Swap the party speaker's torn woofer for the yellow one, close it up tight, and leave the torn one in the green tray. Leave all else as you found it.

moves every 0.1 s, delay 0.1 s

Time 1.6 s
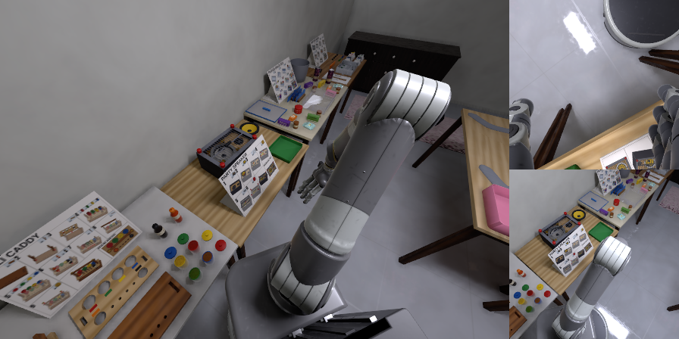C550 R582692379500600500405500468152t500408676i530590678m500590678r470590678e563542324

hold
R500488500
R500470500
R500458499
R500455499
R500456501
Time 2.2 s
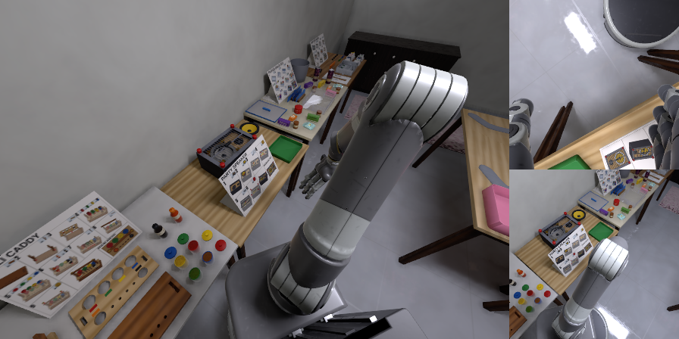C550 R582678379500600500405500468152t500408676i530590678m500590678r470590678e560537317

R500456501
R499457500
R500458500
R500470500
R500487500
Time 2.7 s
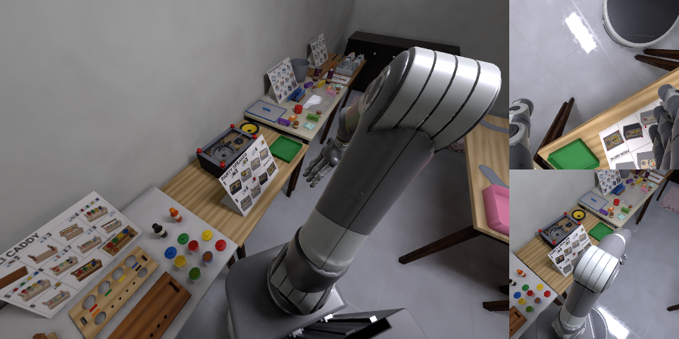C550 R582654379500600501405501468152t500408676i530590678m500590678r470590678e551529305

hold
hold
hold
Ri500503499r500503499
Ri500512494r500512494
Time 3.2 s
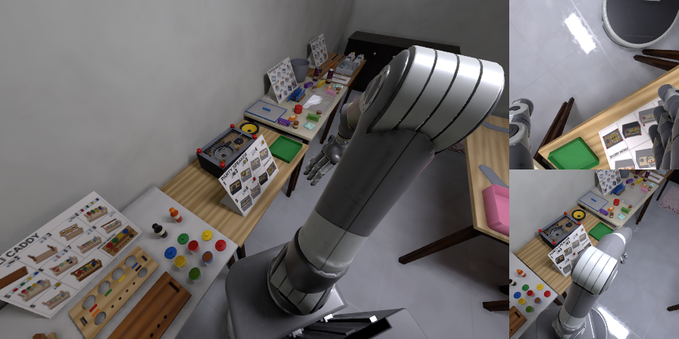C550 R582653379500600500405500468152t500408676i530590678m500590678r470590678e550528303

Ri500520490r500520490
Ri500528483r500528483
Ri500522485r500522485
hold
Ri500506494r500506494
